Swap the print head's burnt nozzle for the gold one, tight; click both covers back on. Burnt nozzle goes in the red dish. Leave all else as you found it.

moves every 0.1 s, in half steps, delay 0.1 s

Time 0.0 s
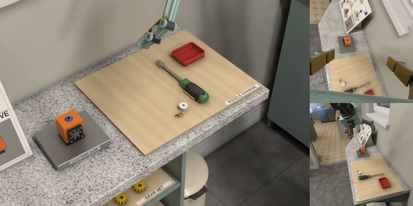C545 R486682506439579505476476594176e621533485

hold
B500504500
B500514500
B500527500
B499539500
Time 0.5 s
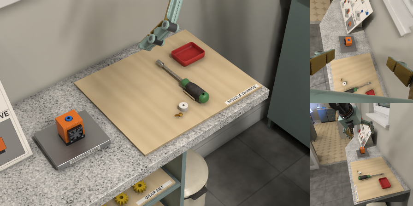C545 R488682503440580504475476594176e622533483

B499549499
B500556499
B500559500
B499557500
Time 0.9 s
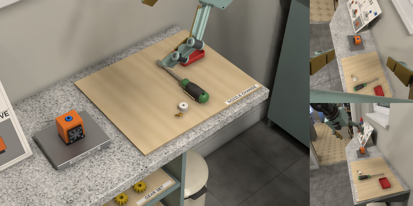C545 R502682486439579505475476594176e635533468

B499552499
B500544499
B500534500
B500522500
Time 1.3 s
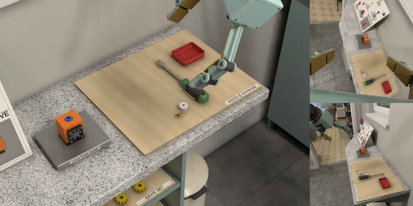C545 R516682470439579505476475594176e650533450

hold
hold
hold
hold
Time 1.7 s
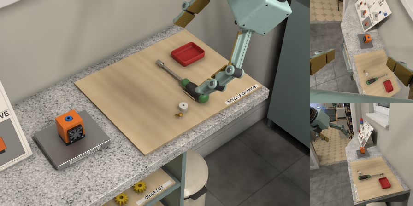C545 R518682467439579505476475594176e653533445

hold
hold
hold
R481514501505502502460
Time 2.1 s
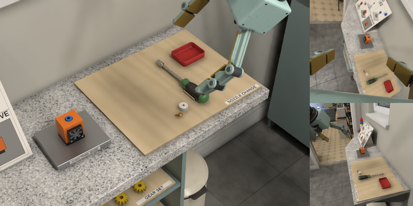C545 R518682467439579505476476594176e653533446

R460532501512506504460
R433552499518510508460
R420558499519516510460
R411560499509530512460
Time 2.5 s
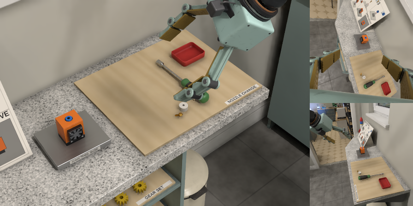C545 R508690468437576515481466592141e643537444

R411562499496542512460
R412564501487548511465
R411564499485548512500
R409564499486548514500
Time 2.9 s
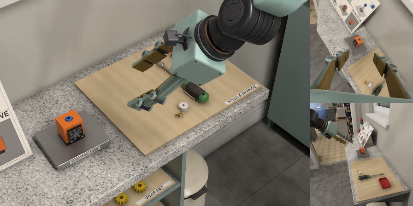C545 R489704468440574531513471595085e619549439

R409562499486550514500
R409564499484550515500
R412566501485550517500
R415564502485550517500
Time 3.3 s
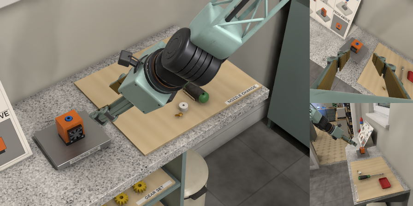C545 R470718468448574543549485586085e596565434

R419560498487546516500
R435546500489536515500
R455530501492524512500
R477514501497512508500
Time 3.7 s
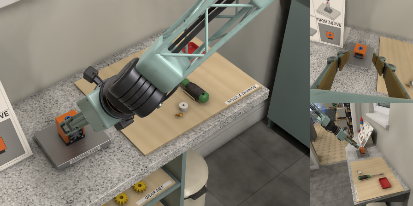C545 R455730468457575551574497567085e578584429

hold
hold
hold
hold
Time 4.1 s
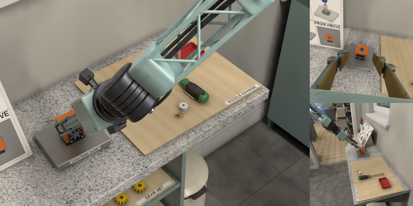C545 R453730468457574552576500564085e575587428

hold
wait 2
R498500501
hold
hold
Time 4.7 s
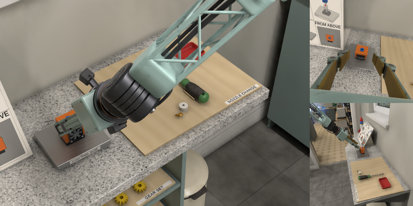C545 R453731468456574552576500565085e576587429

hold
R493514509500502500500
R484528519500506500500
R475546529500508500500
R472548533501508502500
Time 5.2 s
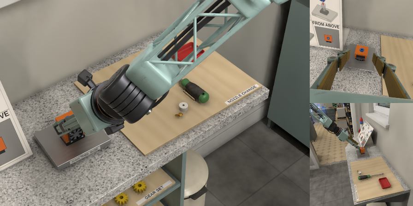C545 R451734470458574552578500563085e573590429

R475546534501506502500
R480540530501504502500
R482530524
R485526517
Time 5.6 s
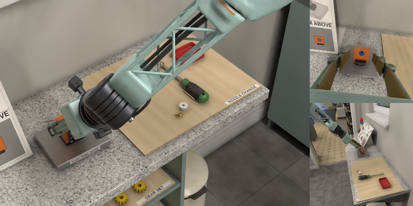C545 R446743477461574555581500559085e566601432

R491512510
R499504503
hold
R500500500500500500460
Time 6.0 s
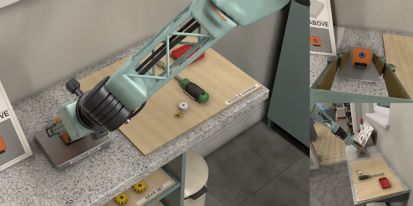C545 R444747479460574555581500559085e564604434

R500500500500500500460
R500500500500500500460
R500500500500500500460
R500500500500500500460
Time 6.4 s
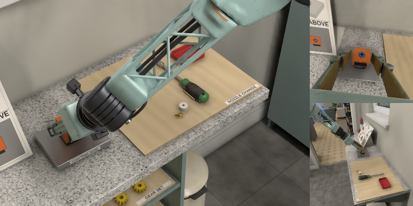C545 R444747479460574555581500559069e564604434

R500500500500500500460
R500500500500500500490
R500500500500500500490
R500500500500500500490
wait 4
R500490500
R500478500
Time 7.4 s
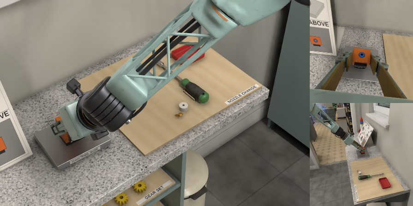C545 R444747479460574555581500559054e564604434

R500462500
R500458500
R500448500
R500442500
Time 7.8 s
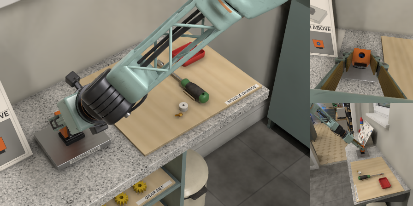C545 R444740479460574555581500559056e566600434

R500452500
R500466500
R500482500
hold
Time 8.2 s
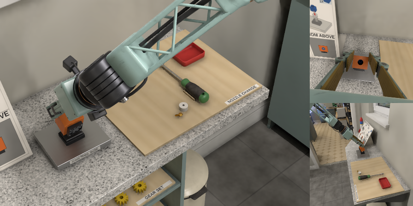C545 R444730479460574554581500559055e570594434

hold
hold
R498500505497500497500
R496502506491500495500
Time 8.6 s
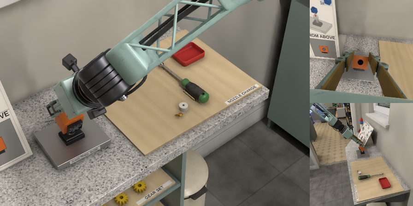C545 R444729479460574554581500559055e571594434

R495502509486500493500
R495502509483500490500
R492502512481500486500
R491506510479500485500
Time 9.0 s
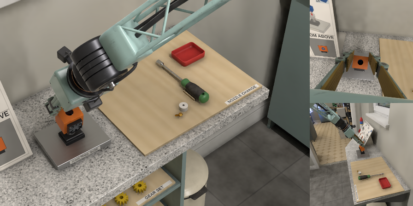C545 R443730480465581548581500558055e570595438

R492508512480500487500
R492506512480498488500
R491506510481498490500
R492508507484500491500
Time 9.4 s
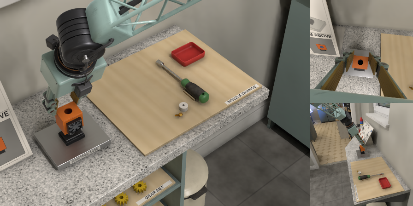C545 R442731483475590536581499558055e567599445

R495512504489500494500
R499516503
R499522503
R500522500
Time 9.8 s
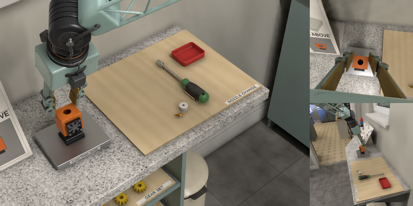C545 R441733484480594528581500559055e564604449

R500512500
hold
hold
R500500500
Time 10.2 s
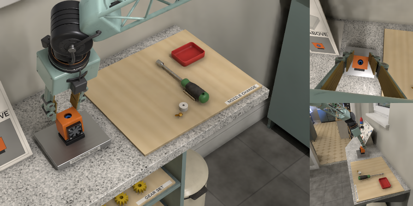C545 R441736484479594529581500559055e564605449

hold
hold
hold
R499504498
R499508498
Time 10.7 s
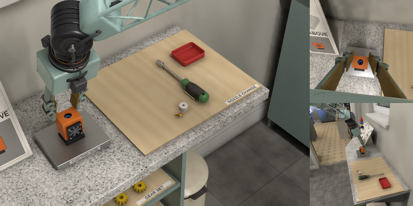C545 R441736484479594529581500559055e564605449

R500512500
R500510500
R500510500
R501510502500500500523
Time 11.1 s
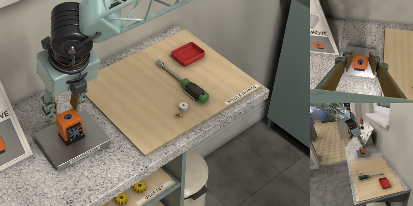C545 R441737483479594528581500559055e563606449

hold
hold
hold
hold
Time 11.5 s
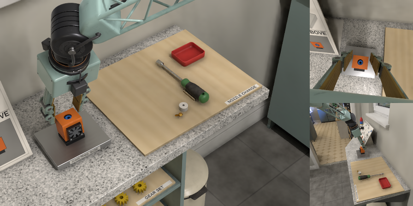C545 R441739484480594528581500559074e563607450

hold
hold
hold
R501504497505500502500
R504508494509500507500
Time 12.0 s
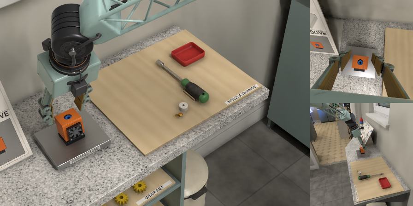C545 R441739484479594528581500559078e563606449

R507512491515500511500
R509512490521500515500
R509516486524500516500
R511518485524502516500
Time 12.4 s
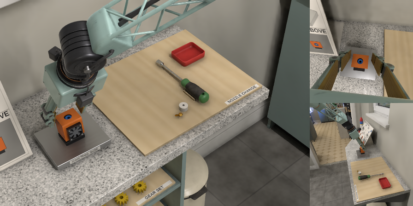C545 R442741482472589537581501559078e565603445

R508516488523502515500
R507514486520500513500
R506512489517500510500
R505508491512502508500
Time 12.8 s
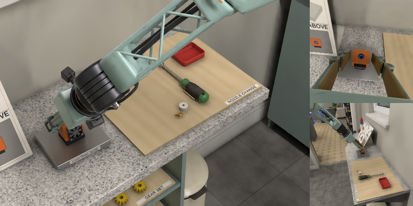C545 R444744480463578550581501559078e565602437

hold
hold
R500500500502500499500
R500502500502500499460
